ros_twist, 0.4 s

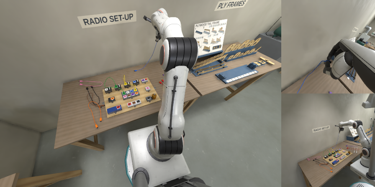R 834 -245 316, 35 -5 -94, 56 -79 25, 0, tips 25 52 155, 27 81 156, 9 64 89, -14 61 79, -31 59 72. Base. Camera 13 139 714, 57 -15 -81, -25 -97 0

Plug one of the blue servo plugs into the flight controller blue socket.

twist: {linear: {x: 0.000, y: -0.006, z: -0.001}, angular: {x: 0.01, y: 0.00, z: 0.00}}
gripper: {position: 0.000}
thumb: {thumb_x: 0.000, thumb_y: 0.000, thumb_z: 0.000}
index: {index_x: 0.000, index_y: 0.000, index_z: 0.000}
middle: {middle_x: 0.000, middle_y: 0.000, middle_z: 0.000}
ring: {ring_x: 0.000, ring_y: 0.000, ring_z: 0.000}
little: {little_x: 0.000, little_y: 0.000, little_z: 0.000}
cmd_vel: {linear: {x: 0.015, y: -0.126}, angular: {z: 0.000}}
